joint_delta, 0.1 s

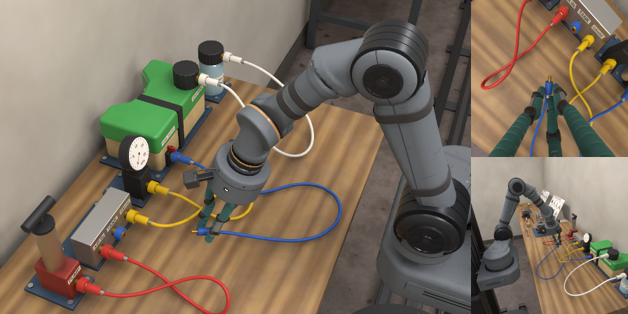R joints -76 76 17 125 12 24 73, 472 191 72, 29 11 -95, 96 -8 28, 20. Torso joints 676. Base. Camera 163 832 989, 26 -65 -71, -92 -38 1

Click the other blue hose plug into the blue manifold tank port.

R530446537428473562613491 B500500500
